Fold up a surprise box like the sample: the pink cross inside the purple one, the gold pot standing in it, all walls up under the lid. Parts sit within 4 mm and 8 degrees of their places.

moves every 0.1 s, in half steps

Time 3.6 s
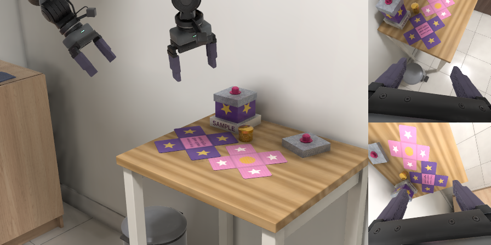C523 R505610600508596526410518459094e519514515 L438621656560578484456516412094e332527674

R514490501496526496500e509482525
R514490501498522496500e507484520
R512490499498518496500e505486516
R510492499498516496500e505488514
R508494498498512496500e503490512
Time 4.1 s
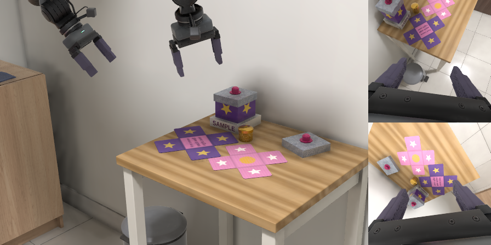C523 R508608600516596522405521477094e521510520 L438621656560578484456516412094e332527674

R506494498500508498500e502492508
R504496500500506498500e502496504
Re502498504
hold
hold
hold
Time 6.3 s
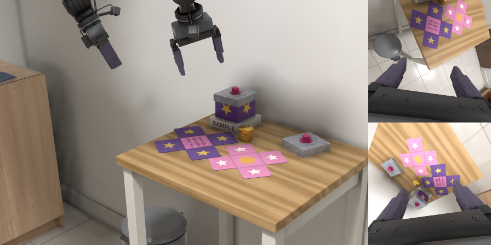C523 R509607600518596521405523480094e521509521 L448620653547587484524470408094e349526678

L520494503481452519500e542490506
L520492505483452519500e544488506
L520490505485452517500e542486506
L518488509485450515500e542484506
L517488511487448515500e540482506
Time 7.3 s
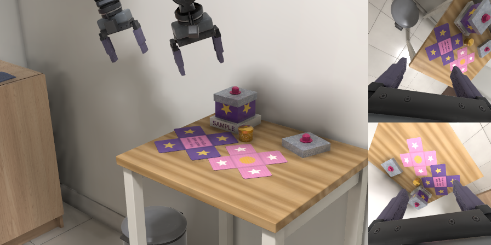C523 R509607600518596521405522480094e521509521 L458614659531595499592470476094e371518680

L511484515498458506500e530484500
L513484517500460504500e528482500
L511486517500464502500e526482499
L509486513500470502500e522484499
L507486512500474502500e520486499
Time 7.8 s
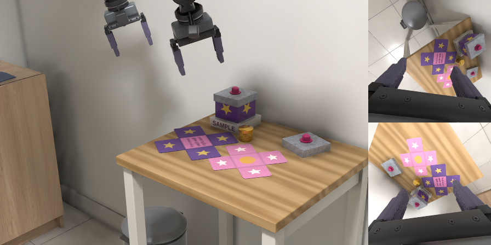C523 R509607600518596521405522480094e521509521 L461609663526596508596473511094e378513680

L507488510500476500500e516488499
L506492508502482500500e512488501
L504494506502488500500
L502496504500492500500
L502496502500496500500
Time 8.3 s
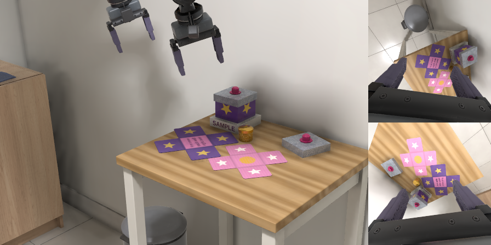C523 R509607600518596521405522480094e521509521 L463607665525596513593473526094e381511680

hold
L500500500
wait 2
B503498499
B511491496
B523481491
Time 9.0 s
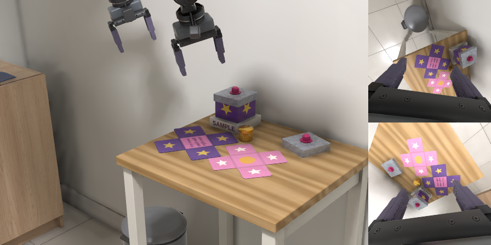C523 R511607599518596521404522480094e524509521 L465607665524596513593473525094e384511680

B533473486
B539469484
B539469485
B533473487
B523481491
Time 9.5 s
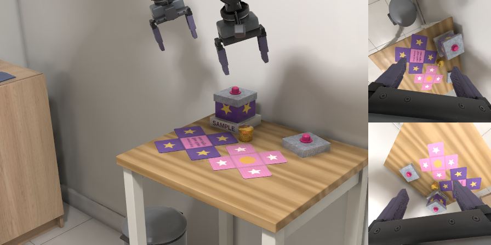C523 R540607596520596520404523486094e546509516 L497607664525596512594473520094e416511683

B511491495
hold
hold
hold
hold
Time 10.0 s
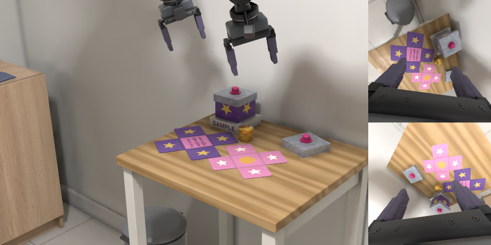C523 R543607595520596520403522486094e549509516 L501607663525596511594473519094e421511683

hold
hold
R500504500 L500504500
R500512500e500512500 L500512500e500512500
R500522500e500522500 L500522500e500522500
R500528500e500530500 L500530500e500530500
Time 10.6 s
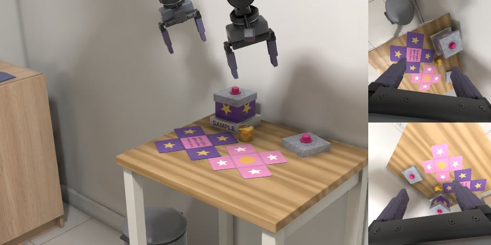C523 R543610595520596519403522486094e549511516 L501610663525596511594473519094e421513683

R500536500e500536500 L500536500e500536500
R500546498e500542500 L500544500e500542500
R500552500e498546500 L500552500e500548498
R500546500e498544500 L500546500e500544498
R500538500e500538500 L500538500e500538500
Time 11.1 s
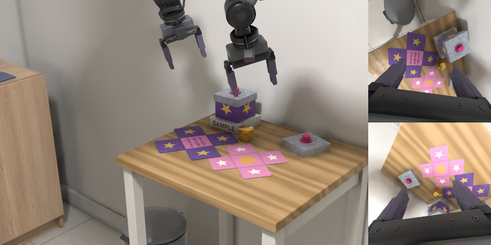C523 R543622594520596519403522486094e549523516 L501622663525596511594473519094e421525683

R502534500e500536500 L500534500e500536502
R500536500e500538500 L500538500e500538500
R500538500e500538500 L500538500e500538500
R500540500e500540500 L500540500e500540500
R500542500e500542500 L500540500e500542500
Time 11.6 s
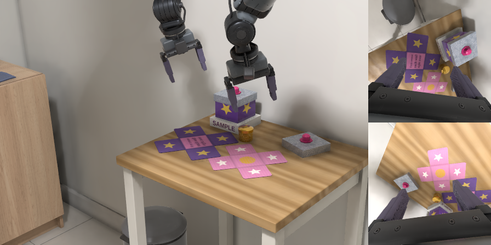C523 R543633594520596519403522486094e549534516 L501633663525596511594473519094e421536683

R500540500e500540500 L500540500e500540500
R500536500e500538500 L500536500e500538500
R500538502e500538500 L502538500e500538500
R500540500e500538500 L500540500e500538500
R500536500e500538500 L498538500e500538500
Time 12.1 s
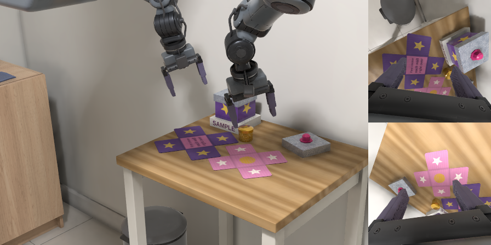C523 R543644595520596519403522486094e549545516 L501644663525596511594473519094e421547683

R500536500e500538500 L500538500e500538500
R500538500e500538500 L502536500e500538500
R500538500e500538500 L500536500e500538500
R500538500e500538500 L500538500e500538500
R500536500e500538500 L500538500e500538500
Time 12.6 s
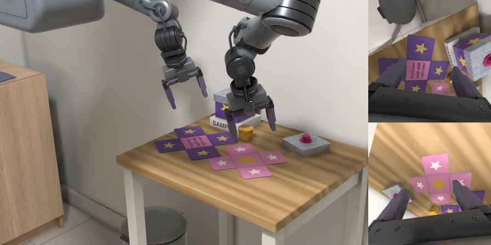C523 R543655595520596520403522486094e549556516 L501655663525596511594473519094e421557683

R500538500e500538500 L500538500e500538500
R500536500e500536500 L500536500e500536500
R500536500e500536500 L500536500e500536500
R500536500e500536500 L500536500e500536500
R500534500e500536500 L500534500e500536502
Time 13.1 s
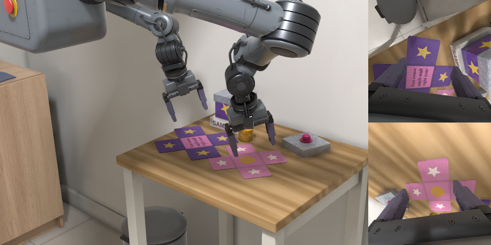C523 R543665595520596519403522486094e549566516 L501665663525596511594473519094e421568683

R500526500e502532498 L500526500e500532504
R502518500e502524498 L500518500e500524504
hold
R500502500 L500502500
hold
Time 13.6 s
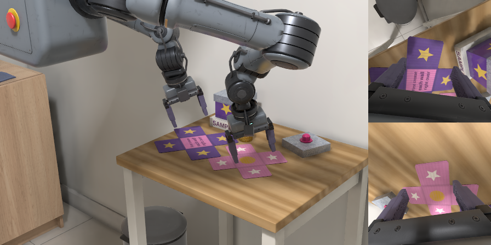C523 R543669595520596520404523487094e550571515 L501669663525596511594473519094e421573683

hold
hold
R502524502491500510500 L504522502495500512500
R502546504481500519500 L506544504489500523500
R502550504479500521500 L504548502486500527500
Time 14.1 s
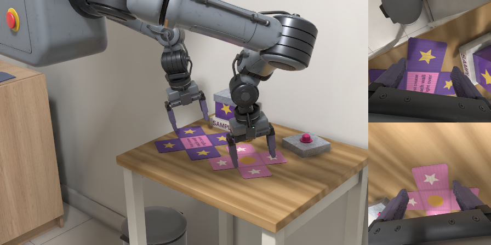C523 R543674595513598513402514485094e549573521 L502674664517598507596482520094e426574680

R498544500479500519500 L496544500488498527500
R496532496483500515500 L494534496491498520500
R498520496489500509500 L496520496493500512500
R498512498496500506500 L498510500498500506500
hold
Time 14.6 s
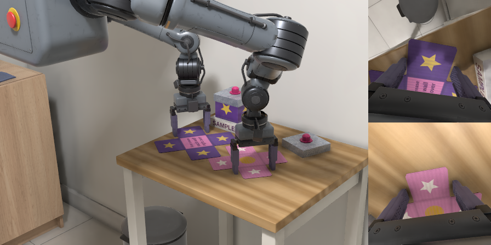C523 R543681595500600500401500484094e547576530 L501681663500600500598500522093e437577671

R498508498500500500497 L496506500500500500497
R498508498500500500500
hold
hold
R498508498500500500497
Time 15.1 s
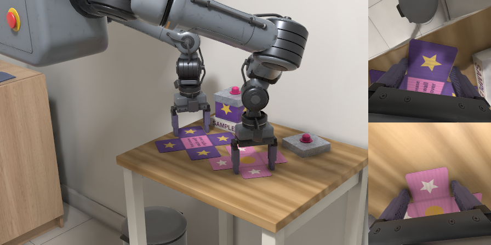C523 R543681595500600500401500484090e547576530 L501681663500600500598500522090e437577671

L496506498500500500497
R498508498500500500497
L496506498500500500497
R496508498500500500497
L496506500500500500497
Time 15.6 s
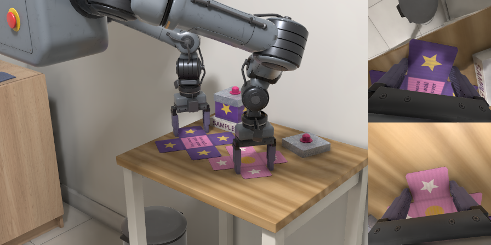C523 R543681595500600500401500484082e547576530 L501681663500600500598500522089e437577671

R498508498500500500497
hold
R496508496500500500497
hold
R496506496500500500497
R496502496 L496502500
R498494496500500500497 L496498500
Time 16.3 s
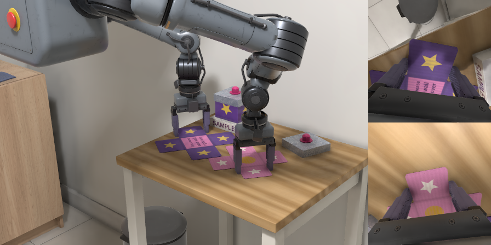C523 R543681595500600500401500484079e547576530 L501681663500600500598500522088e437577671

R498480498 L496496500500500500497
R500468502 L500498496500502500500
R502466502 L503498480500510500500
R500470500 L500500462500518500500
R500484498 L499502450500522500500
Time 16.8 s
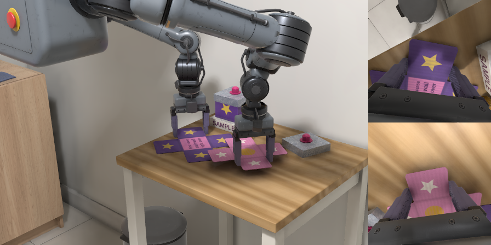C523 R543673595500600500401500484079e549573529 L501680659500600500599500514088e437577671

R500494500 L499502450500522500500
L498502460500522500500
L500500472500522500500
L501500486
L500500496500504500500
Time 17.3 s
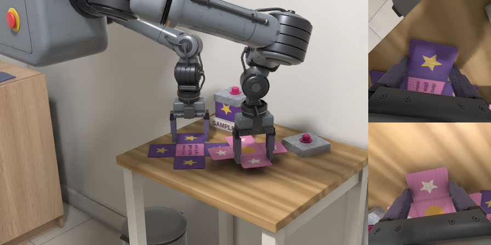C523 R543673594500600500401500484079e549573528 L501680649500600500600500496088e439577669

hold
hold
hold
L500502502
L500502502500500500506
L500502500
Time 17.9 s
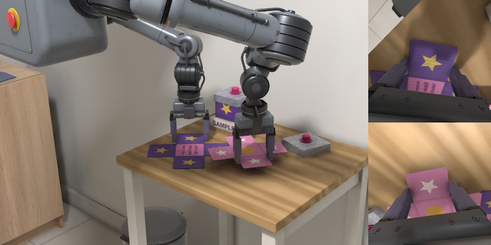C523 R543673595500600500401500484079e549573528 L500681650500600500600500495088e439577669

hold
hold
hold
hold
L500498500
L500486500
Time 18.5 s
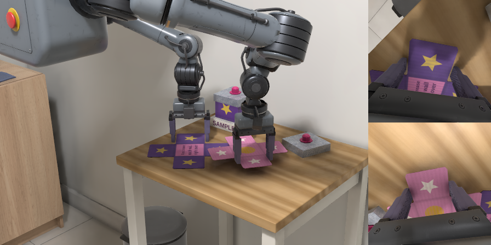C523 R543673595500600500401500484079e549573528 L500681649500600500600500495094e439577669

L500474500498498500500
L500466500494486498500
R500496500 L498464498488472495500
R498476502500502500500 L486458499486466495500
R492456506500506500500e508476498 L472454498484466495500
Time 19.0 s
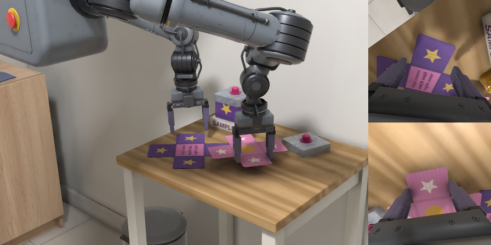C523 R542670595500600500401500485079e549572528 L499671649503600493599497513094e432575675

R463456518500508500500e505478516 L464456502484468495500
R432470530500508500500e500482540 L458460504486468495500
R414486539500508500500e497480558 L452462503486466495500
R414494539500508500500e490486568 L454466503484466495500
R414498539500508500500e482500567 L462472502484468495500e428494526
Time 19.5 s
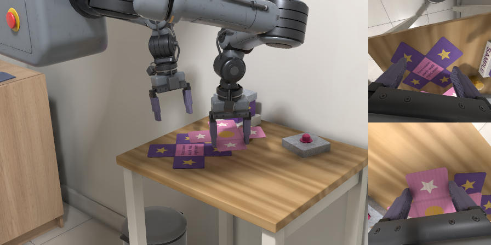C523 R525663603500600500400500493079e549566540 L488660650513597482589497545094e412574686

R412500539500508502500e478496573 L472476500484468495500
R412506539500508502500e472500575 L480482499484468495500
R418512540500508500500 L488488499486470495500
R432536532500506500500 L496496500492482496500
R449558523500506500500 L498500500
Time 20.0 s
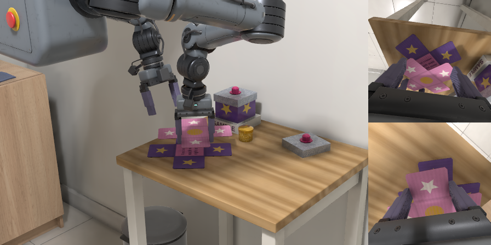C523 R502667614500600500400500500079e541570558 L483655650523594475574500567094e399574690

R473562511500508500500
R492554504500506500500 L502500500500500500500
R500538500500504500500
R502522500
R502510500
